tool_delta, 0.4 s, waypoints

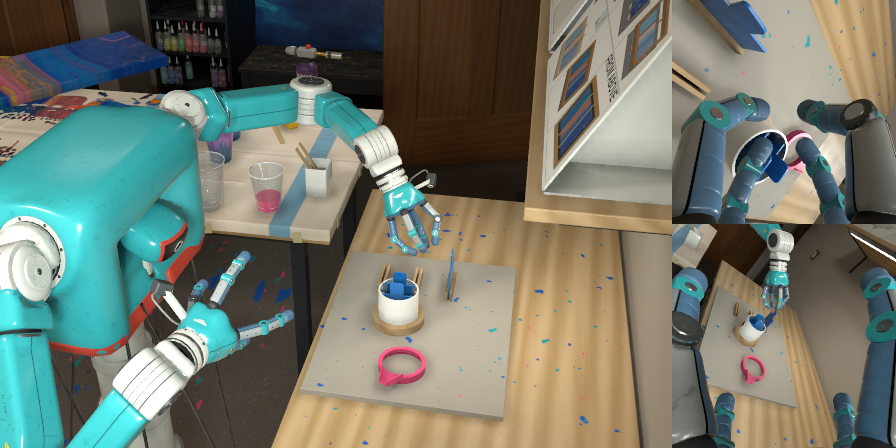R -151 731 988, 46 7 89, 88 5 -46, 126, tips 0 -73 123, 72 0 123, 0 72 123, -72 0 123. L 149 906 1398, 42 80 -44, 88 -47 0, 31, tips 0 22 123, 23 0 123, 0 -22 123, -22 0 123. Base. Camera 1907, -1 52 85, 100 2 0

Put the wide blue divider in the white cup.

R500500500500500500500 L534534502529480548501t500500500i500500500m500501499r501500499 B500500500
